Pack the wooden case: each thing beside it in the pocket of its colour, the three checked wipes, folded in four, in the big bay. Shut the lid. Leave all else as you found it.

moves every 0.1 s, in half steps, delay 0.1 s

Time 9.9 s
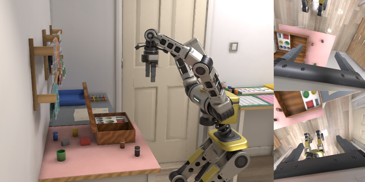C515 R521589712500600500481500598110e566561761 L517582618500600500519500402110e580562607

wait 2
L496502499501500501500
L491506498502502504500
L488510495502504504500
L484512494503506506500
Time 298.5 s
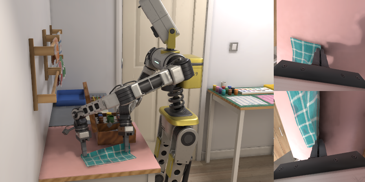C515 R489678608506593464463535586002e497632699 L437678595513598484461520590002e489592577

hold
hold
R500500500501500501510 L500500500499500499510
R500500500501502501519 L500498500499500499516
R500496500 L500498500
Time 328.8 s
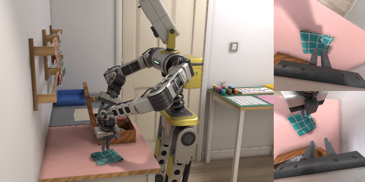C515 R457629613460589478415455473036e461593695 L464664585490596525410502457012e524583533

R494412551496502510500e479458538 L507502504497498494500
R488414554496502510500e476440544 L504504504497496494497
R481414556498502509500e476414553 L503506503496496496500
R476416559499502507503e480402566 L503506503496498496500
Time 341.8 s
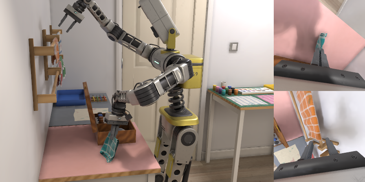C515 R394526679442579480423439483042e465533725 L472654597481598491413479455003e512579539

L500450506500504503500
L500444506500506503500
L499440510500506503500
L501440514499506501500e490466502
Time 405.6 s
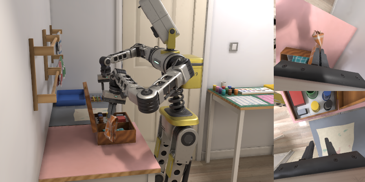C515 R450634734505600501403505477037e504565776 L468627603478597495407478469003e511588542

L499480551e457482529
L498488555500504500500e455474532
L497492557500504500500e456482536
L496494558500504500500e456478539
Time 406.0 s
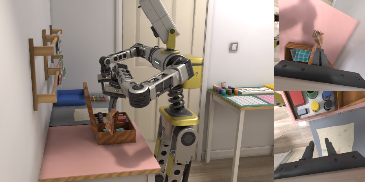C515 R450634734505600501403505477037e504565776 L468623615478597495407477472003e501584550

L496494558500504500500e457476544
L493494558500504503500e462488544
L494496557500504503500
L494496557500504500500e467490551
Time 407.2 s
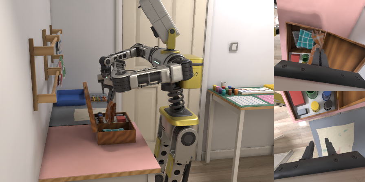C515 R450634734505600501403505477037e504565776 L461624649474597496406474478003e484578580

L486520528499502504500
L488524519
L491526513500500503500
L492528509502500504500
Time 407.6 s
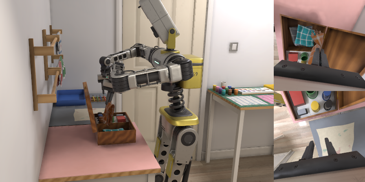C515 R450634734505600501403505477037e504565776 L459629654472596495406472479003e483580585

L493528505
L494524503500500503500
L496520502
L497514500499500501500
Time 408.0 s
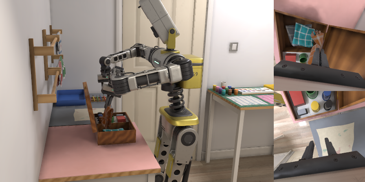C515 R450634734505600501403505477037e504565776 L458635655470595495407470479003e483583586

L499510499
hold
L500502500
hold
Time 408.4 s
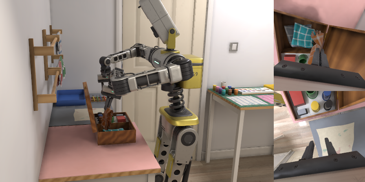C515 R450634734505600501403505477037e504565776 L457636655470595495407469479003e483583586

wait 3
L499506501
L497512500
L497516500499498501500
L499520499
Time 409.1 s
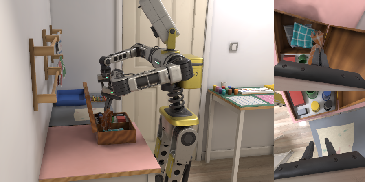C515 R450634734505600501403505477037e504565776 L457639655469595494407469479003e484584587

L499524499
L499526499
L504526501
L509526502
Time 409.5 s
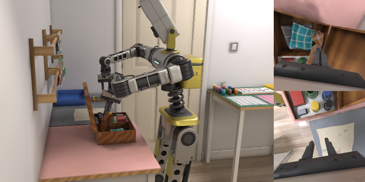C515 R450634734505600501403505477037e504565776 L457644655469595494408469478003e484587587

L511524502
L516524504
L519524506
L523522507501500499500
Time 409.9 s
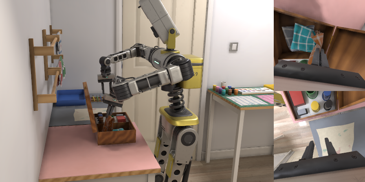C515 R450634734505600501403505477037e504565776 L460650656469595494408469478003e485590588

L527520506
L530518506501500499500
L531518507500500497500
L531518507501500496500e502508507
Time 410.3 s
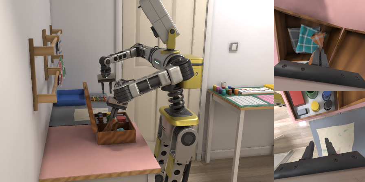C515 R450634734505600501403505477037e504565776 L467654657471595495407470478003e487594588

L530518509501500496500
L529520507
L529522507500500497500
L526524507501500496500
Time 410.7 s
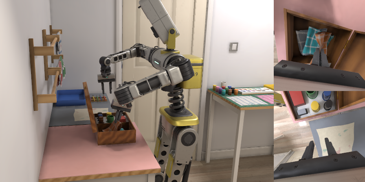C515 R450634734505600501403505477037e504566776 L473658659473596495406473478003e487596590

L524524506501500496500
L521524503501500496500
L519524503
L513522504500500497500
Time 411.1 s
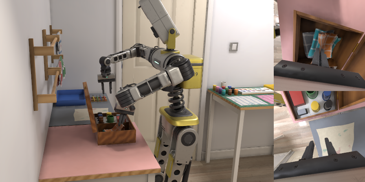C515 R450634734505600501403505477037e504566776 L478664660476597496406475478003e489600591

L513520504
L509518502501500499500
L506514503501500499500
L504508501
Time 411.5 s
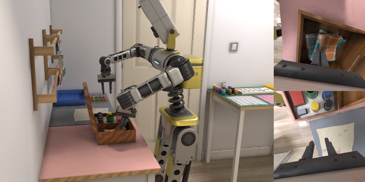C515 R450634734505600501403505477037e504566776 L480667661477597496405477478003e490602591

L503504500
hold
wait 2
L500500500500500500504
L503500500500500500510
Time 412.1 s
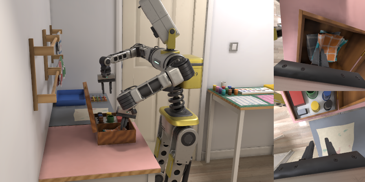C515 R450634734505600501403505477037e504566776 L480668661477597497405477478003e490602591

L504500501500500497500
L506498500500500497520
L506496500
L507496501501500499525
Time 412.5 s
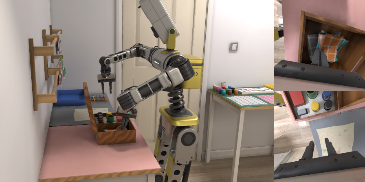C515 R450634734505600501403505477037e504566776 L482668661479598497405478478023e490602591

L506494503501500496500
L507492501501500496504
L507490501
L509486502
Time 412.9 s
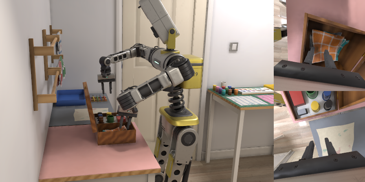C515 R450634734505600501403505477037e504566776 L483666661481598497405481477032e490602591

L509482502
L507478501
L504472504
L502468504500500500505
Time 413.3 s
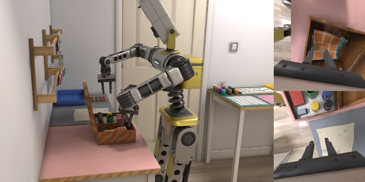C515 R450634734505600501403505477037e504566776 L485661661481598497405481478032e489601591

L497462506
L490456508499500501500
L485450508
L479446508500500503504e485466508
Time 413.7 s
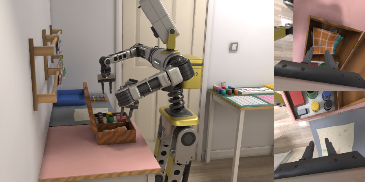C515 R450634734505600501403505477037e504566776 L483651663480598497405480478037e487597593

L475444507499500504500
L472444507499500504503
L472448507
L475454504499500501500
